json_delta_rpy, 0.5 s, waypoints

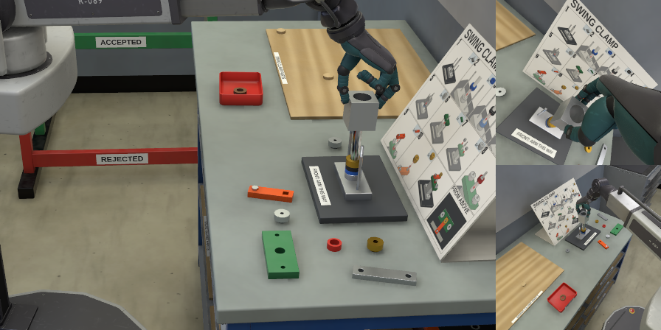R 720 -77 1056, -10 -2 -99, 98 16 -11, 44, tips 15 16 122, 24 75 123, 6 75 123, -8 28 64, -17 31 56. Camera 589 -1377 1661, -5 86 -50, 100 7 3

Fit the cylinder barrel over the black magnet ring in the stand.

{"arm": {"position": {"x": 0.2, "y": -0.6, "z": -60.9}, "rotation": {"roll": 0.0, "pitch": -0.1, "yaw": 0.0}, "grip": 0.32, "thumb": {"thumb_x": 2.5, "thumb_y": 30.7, "thumb_z": -9.1}, "index": {"index_x": -2.0, "index_y": -16.7, "index_z": -2.8}, "middle": {"middle_x": -0.5, "middle_y": -16.8, "middle_z": -5.1}, "ring": {"ring_x": -0.2, "ring_y": 0.1, "ring_z": -1.5}, "little": {"little_x": 0.4, "little_y": 0.0, "little_z": 0.6}}}
